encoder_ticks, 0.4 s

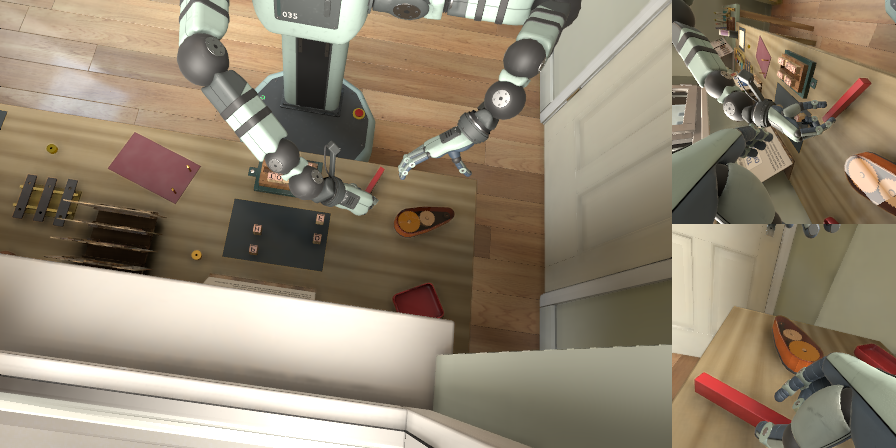R joints 102 -7 53 65 2 -34 -40, 463 198 33, -47 24 -85, 41 91 3, 13, tips 12 21 104, 13 58 105, 6 36 62, -8 34 55. L joints 165 80 36 117 57 -24 -140, 455 321 175, 54 12 -83, -11 99 7, 81, tips 13 29 92, 18 -107 92, 3 -108 93, -11 -108 90. Torso joints 589. Base. Camera 857 101 1026, -30 4 -95, -14 99 8
3204,1973,2650,2790,2076,1659,1593,13,12,21,104,13,58,105,6,36,62,-8,34,55,3930,2964,2460,3376,2697,1776,458,81,13,29,92,18,-107,92,3,-108,93,-11,-108,90,589,0,0,2048

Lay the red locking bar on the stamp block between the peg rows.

3190,1967,2644,2799,2071,1682,1589,13,12,21,104,13,58,105,5,36,62,-8,34,55,3930,2964,2460,3376,2697,1776,458,81,13,29,91,18,-107,92,3,-108,93,-11,-108,90,589,0,0,2048
